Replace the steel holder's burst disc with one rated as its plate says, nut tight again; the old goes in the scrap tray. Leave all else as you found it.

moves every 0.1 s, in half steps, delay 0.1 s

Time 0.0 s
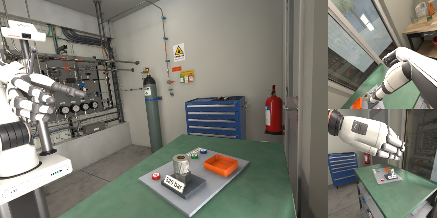C508 R427502372591541503499508400136t521485675i530648677m506649678r482650673l460647646e281458459

hold
Ri499500500m500498500
Ri497500500m500473498r500485502l500497502
Ri494500500m501437479r501441491l502469509
Ri493500499m502423446r502417458l509424494
Rm503446439r503431425l510414454
Rm502478458r502469435l506446436
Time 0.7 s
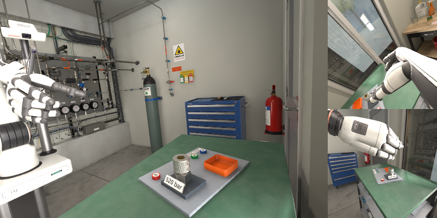C508 R427502372591541503499508400110t521484675i524647677m507584654r483588660l464608655e281458459

Rl501487452
Rm500499491r501500492l499502479
Rm500500493r501500497l501500495
R500494500l501500497
R500480500l501500497e500482500
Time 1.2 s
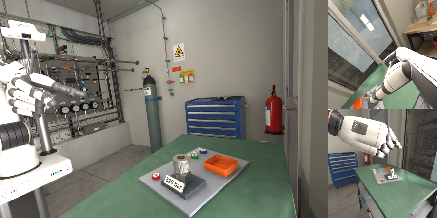C508 R427502372591542503499508400097t521484675i522643678m509562606r486557595l469554588e281458459

R498464500l501501498e500464500
R498454498l501501498e500456500
R498448498e500458502
R500452500e500460500
R500460500e500460500
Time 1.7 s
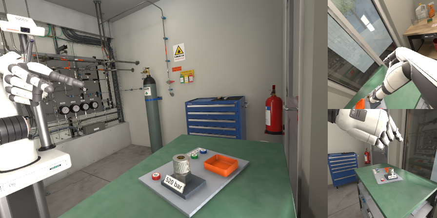C508 R427491371591541503499508400097t521484675i522643678m509562605r486557594l470556585e281448459

R500468500e502460498
R498482498e502468498
hold
hold
R500500500
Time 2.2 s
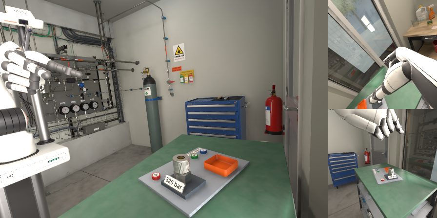C508 R427486371591542503499508400097t521484675i522643678m509562605r486557594l470556584e281442459

hold
hold
B503504500
B509511500
B516521500
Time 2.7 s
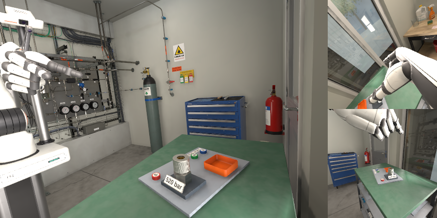C508 R427485372591541503499508400097t521484675i522643678m509562605r486557594l470556584e284442460

B523530500
B529538500
B534543500
B538548499
B538550499
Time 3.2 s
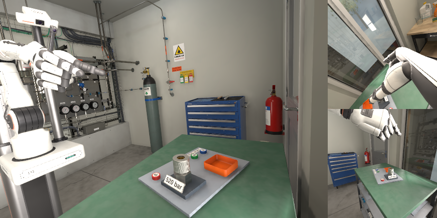C508 R451486378591541503499508400097t521484675i522643678m509562605r486557594l470556584e309442467

B539551500
B538549500
B536547500
B532542500
B528536500
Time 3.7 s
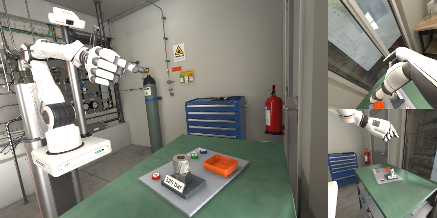C508 R484486387591542503499508400097t521484675i522643678m509562605r486557594l470556584e341442476

B521527500
B515519500
B508510500
hold
hold
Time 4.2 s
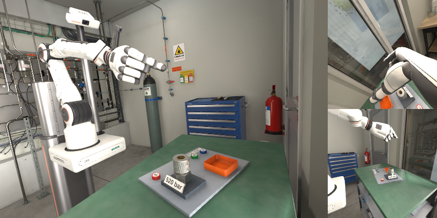C508 R498486391591542502499508400097t521484675i522643678m509562605r486557594l470556584e352442479

hold
hold
Ri500501500
R500502498500500502500t500506501i500496500
R500506498501502504500t500511501i500490500
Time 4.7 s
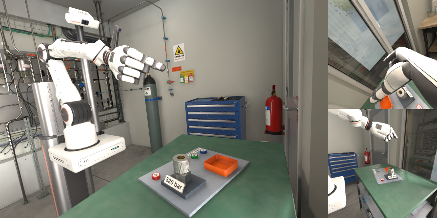C508 R497486391591542502499508400095t521486676i522642678m509562605r486557594l470556584e352442479

R502512498503502509500t500514501i500488500
R505522497502504513500t500513500i500489499
R511538494504506523500t500513500i500488500
R518554491508508534500t500513500i500488500
R524578488510512546500t500513500i500487500
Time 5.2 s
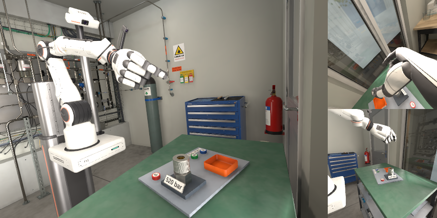C508 R499493390584554501494511401066t522506677i522624678m509562605r486557594l470556584e355440475

R528594489513516555500t500512500i500495500
R528594489512518557500t500499500
R526586488509516552500t500506500i500492500m500500499r500500499l500500499
R526586490507514552500t500502500i500497500m501500500r499500500l500499500
R524582490506514548500t500510499i500492499m500500499r500500499l500500499
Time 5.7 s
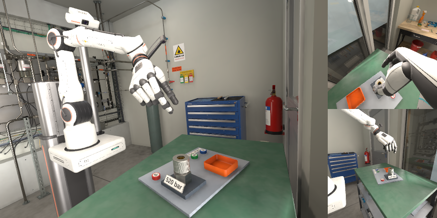C508 R504522387543590498471512405046t522519677i522611678m509562605r486557593l470556584e388433456

R524582492506516546500t500501500i500503500m500500501r500500501l500500501
R520582491505514543500
R517578493504512537500
R513564496503510529500i499501500
R507544497503506519500
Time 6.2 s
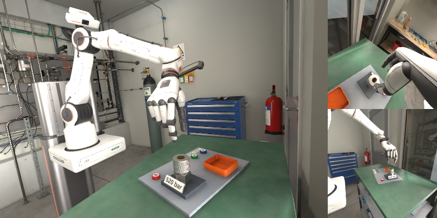C508 R508544385506600499456502410046t522520677i522613678m509562606r486557594l470556585e420442447

R502528498500504510500
R500518498501502504500
R500510500502502502500
R498504500500502502500
R498500500
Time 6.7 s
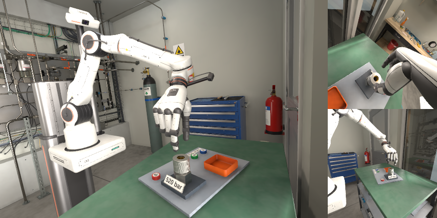C508 R508549385500600500454500411046t522520677i521613678m509562606r486557594l470556585e427445445

hold
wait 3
R496498499
R494496499
hold
hold
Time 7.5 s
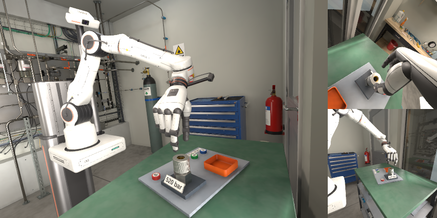C508 R508549384500600500454500411046t522520677i521613678m509562606r486557594l470556585e426445445

hold
R496510501t499505500i500496500
R493524503t499506500i500495500
R491538505i501495500
R491546505t500505500i500495500
R493546503t500504500i500495500
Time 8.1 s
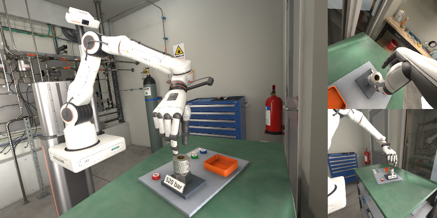C508 R507555385500600500454499411038t521525677i521608678m509562606r486557594l470556585e428446444

R496542499t501504500i500495500
R496530499t500504500i500495500
R496520499t501500500i500495500
Rt500506499i500495499m500500499r500500499l500500499
Rt502518497i502484497m500500496r500501496l501500497
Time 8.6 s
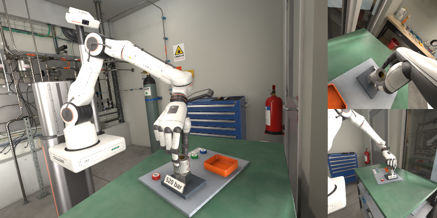C508 R507564385500600500454499411033t521528677i521603678m509562606r486557594l470556585e431448444

Rt502530493i503474493m500499495r500500496l501501496
Rt503533492i504471492m500500495r500500496l501501496
Rt503533492i504470492m500500495r500500496l501501496
R498498500500496500500m500500496r500500496
R498498500500490500500t502533492m500500496r500501496l500501497
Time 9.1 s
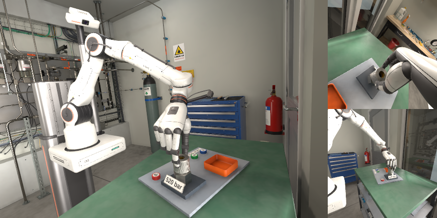C508 R507564385500600500454500411030t522530677i522601678m509562598r486557588l470557579e431448444

R498498500500484498500m500500496r500501496l500501497
R498498500500478498500m500500496r499501496l500501497
R498500500500464500500m500500496r499501496l500501497
R500498498500450500500
R500498500500452500500t498532492m500501497r500502498l500501497
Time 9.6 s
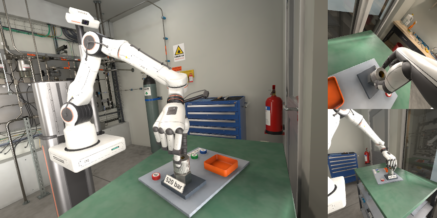C508 R506564385499600500476500403030t524530677i521602678m509562592r486558582l469559574e424444445

R498498500498462498500
R498498500498466498500m500502498r500502499
R498498500500468500500
R498500500500468500500
R498498500498466498500
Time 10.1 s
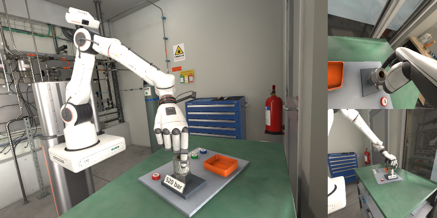C508 R507564385499600500511500401031t521530677i522602678m509564589r486560580l469559572e417441446

R498498498500452498500
R498500498500428500500
R498500500500426498500
R496500499500444498500
R496500499500458498500
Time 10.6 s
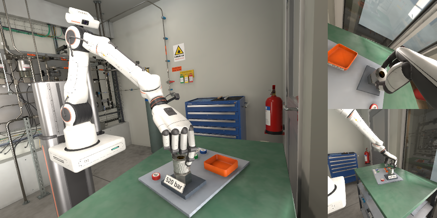C508 R507564386499600500557501418031t520530677i522602678m509564589r486560580l469559572e409438446

R498500500500466498500
R498500500500472498500
R498500498500478498500
R498500500500482500500
R498500500502484500500
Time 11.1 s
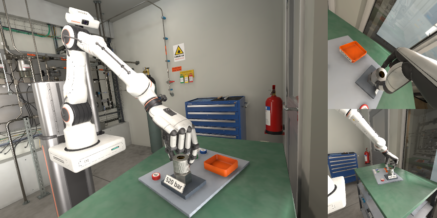C508 R507564386500600500581500441031t521530677i522602678m509564589r486560580l469559572e406437444

R498500500502484498500
R498500500500482498500
R498500500500482500500
R500500500502480500500
R498500500502476500500
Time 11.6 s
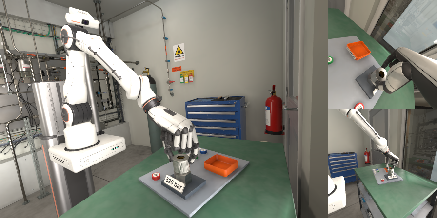C508 R507564386499600499590500456031t521530677i522602678m509564589r486560580l469559572e406438442

R498500500500472498500
R500500502500466498500
R500500500502456498500
R500500500502448500500
R498500500502436500500t502532492r499501499
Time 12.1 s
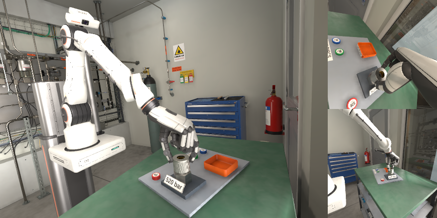C508 R507564386499600499599500487031t522530677i522602678m509564589r486560580l469559572e408439437

R498500500502424500500
R498500502502412500500
R498500502504404501500
R498500500504398501500
R498500500504398503500
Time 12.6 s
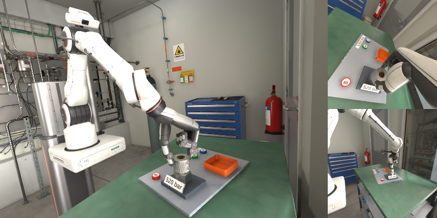C508 R507564386501600498578500562031t522530677i522602678m509564589r485561579l469559572e420449423

R498500502503410505500
R498500502503428505500
R498500502501450504500
R498500502501470504500
R498500502502486502500
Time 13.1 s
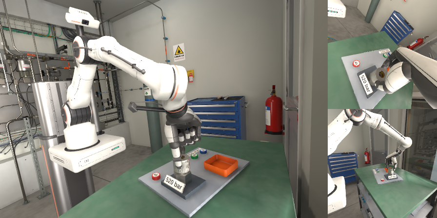C508 R506564386501600499522500598031t522530677i522602678m509564589r485561579l469559572e432460416

hold
hold
R498500502500502502500t501524494i502477494
R498500502500506502500t501508499i501492499
R498500502500518500500t500499500i500501500
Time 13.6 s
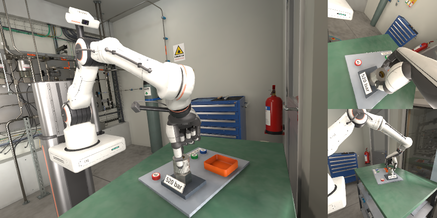C508 R506564386500600500519500598032t521530677i522602678m509564589r485561579l469559572e432461415

R500500500500536500500t501499500
R498500500500564500500t501499500i500502500
R498498502500590498500t501498500i500502500
R498494502501602496500t500495500i500504500m500499503r500499502l500499502
R498494500499602496500t500496500m500499508
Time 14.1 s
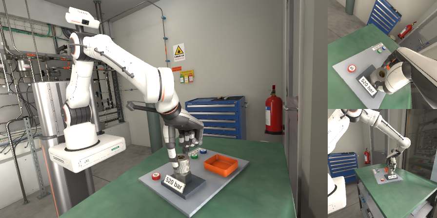C508 R507565386499600500569501573037t521527677i522605678m509564589r485561580l469559572e420449422

R498496500498598498500t500498500i500502500m500497510r500497508l501497507
R498496502498596498500t500501500m500499510r500498506l501498504
R498496500496586497500m500500508l501498508
R498494502496568497500r500500503
R498496502496554497500m500500503r500500503l501499506
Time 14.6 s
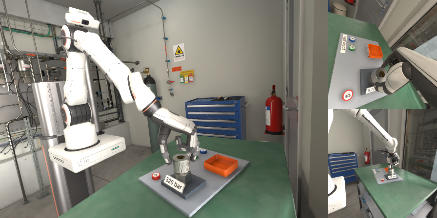C508 R507565385499600501600501494039t521525677i522608678m509562603r486558587l469556580e409439437

R498496502496544497500r500500503l501500503
R498496502498536500500r500500503
R500496500498530500500r500500503
R500498500498526500500
R498498502498522500500r500499502
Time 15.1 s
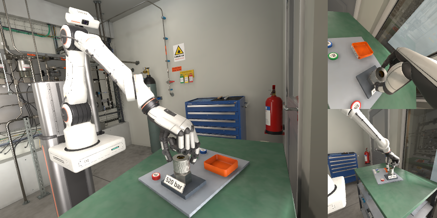C508 R507564385500600501591500458039t521525677i522608678m509562605r486558593l470556585e406438442

R498498502498520500500
R498498500500518500500
R498498500500518500500
R498498500500518500500
R498498500500520500500
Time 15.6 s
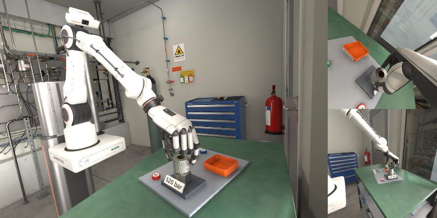C508 R507564385500600500582500443039t521525677i522608678m509562605r486557594l470556585e406437444

R498498500500522502500
R498498500500526502500
R498498500500534500500
R498498500498542500500
R498498498498548500500
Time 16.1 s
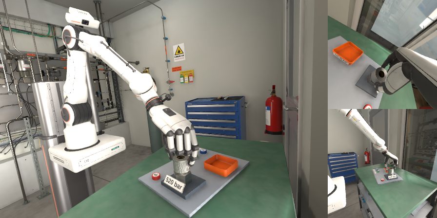C508 R506564385500600501564501423039t521525677i522608678m509562605r486557594l470556585e408437446

R498498498500560500500
R498500500500578500500
R498500502500590502500
R498500502500594502500
R498500502502598502500
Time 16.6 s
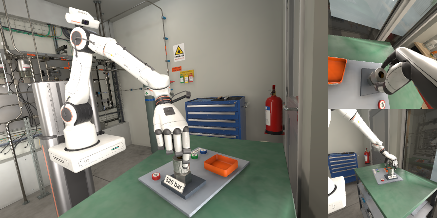C508 R506564385501600500501500400039t521525677i522608678m509562605r486557594l470556585e421442446

R495502503502600502500
R495504503504602503500
R497504504504604503500
R497502504504608501500
R497502504504610501500
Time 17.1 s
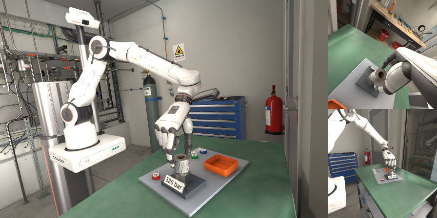C508 R506564385501600498418500443039t521524677i522608678m509562605r486557594l470556585e442458438

R495502503504606501500
R496504501504606499500
R498502502505608497500
R498500502507606497500
R498500502507602497500
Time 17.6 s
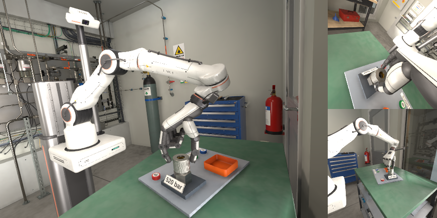C508 R506564385500600498408501540039t521524677i522608678m509562605r486557594l470556585e449474423

R498500502505586497500
R500498502505566497500
R500496502503544496500
R500498502503524496500
R500498502503510496500
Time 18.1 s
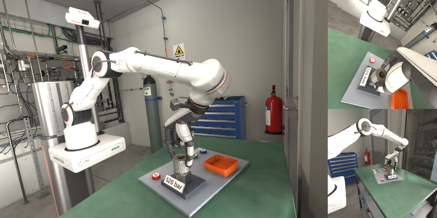C508 R506564386498600499450500587039t521524677i522608678m509562605r486557594l470556585e445473416

hold
hold
hold
R498498502500500498500
Rt500503500i499499500
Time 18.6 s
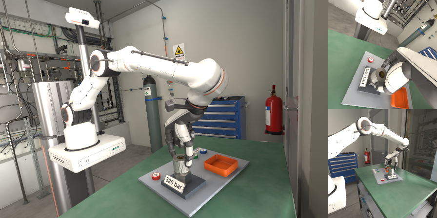C508 R506564386499600500452500588039t521525677i522608678m509562605r486557594l470556585e444472416

Rt500507500i499496500
Ri500495500
R498498500500498500500t500501500i500495500
Ri500495500
R498498502500492500500t500502499i500499500
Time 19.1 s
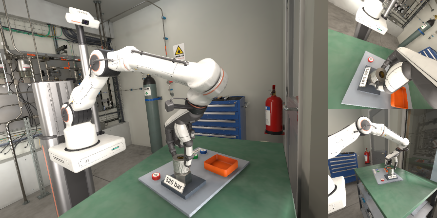C508 R506564386500600500452500588034t521528677i521604678m509562605r486557594l470556585e444472416

R498498502500484500500t501510498i501494499m500500499r500500498l500500499
R498498500500470500500t501519496i502486497m500500496r500500496l501500496
R498498502500454500500t501525495i502478495m500500495r500500496
R498498502498430500500m500500495r500500496l501501496
R498498502498408502500t501524495m500500495r500500496l501501496
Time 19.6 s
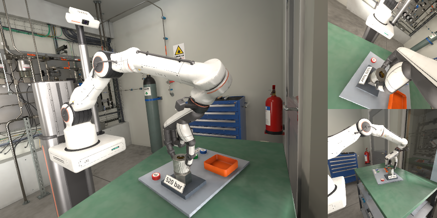C508 R506564385501600500429500570031t522530676i521602678m509562601r486557590l470556581e448474420

R498498502498396502500i503479495m500500496r500501496
R498498500498394502500m500500496r500501496l501501497
R498498500498394502500t500524495m500500496r500501496l500501497
R498498500496392501500
R498498500496394501500m500501496r500501496l500501497
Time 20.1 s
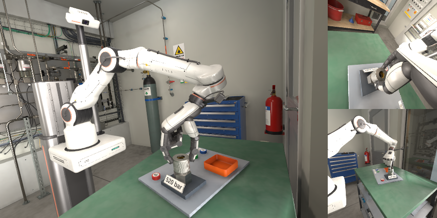C508 R506564385501600501402501480031t522529676i521601678m509562594r486557584l470558576e445462434

R498498500496394501500
R498498500498394500500
R498498500498396500500m500502498r499502499l500501499
R498498500496396499500
R498498502496398497500
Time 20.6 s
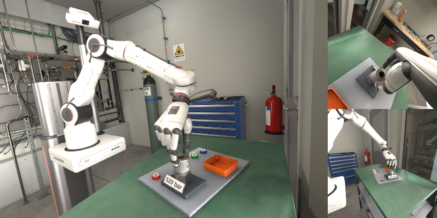C508 R507564385499600501464500407032t521529676i521601678m509564590r486559580l469559573e426445445

R498498502498400498500r500502499
R498498500498404498500
R498498502498414498500
R496498501498430498500
R496498501500442498500
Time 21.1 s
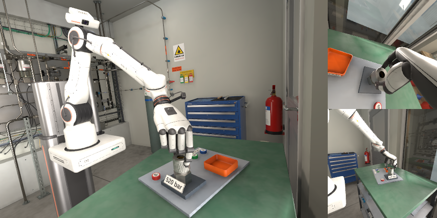C508 R507564386498600500549501413032t521530676i521602678m509565589r486561580l469559573e410438446

R496498499501454496500
R498498500501464496500
R498498500500470498500
R498498500500476498500
R498498500500480498500
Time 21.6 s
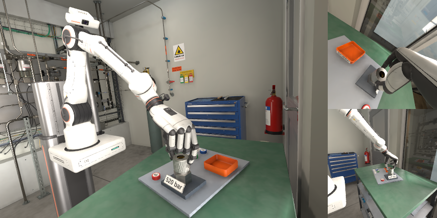C508 R507564386499600500578501437032t521530676i521602678m509565589r486561580l469559573e406437444

R498500500500482498500
R498500500500482498500
R498498500500482498500
R498498500500482498500
R498498500500480498500
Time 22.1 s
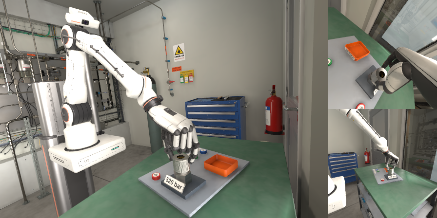C508 R507564386499600500587501451032t521530676i521602678m509565589r486561580l469559573e406437443

R498500500500476500500
R498500500500472500500
R498498500500466498500
R498498500500458498500
R500498500500450498500
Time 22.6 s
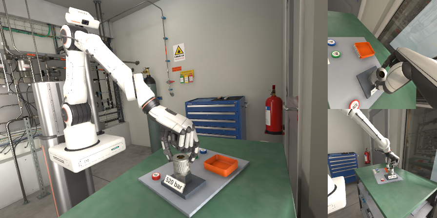C508 R507564386499600499596501472032t521530676i521602678m509565589r486561580l469559572e407438440

R498498500502438500500
R498498500502426500500
R498498500502416498500
R498498500502406500500
R498498500502400500500
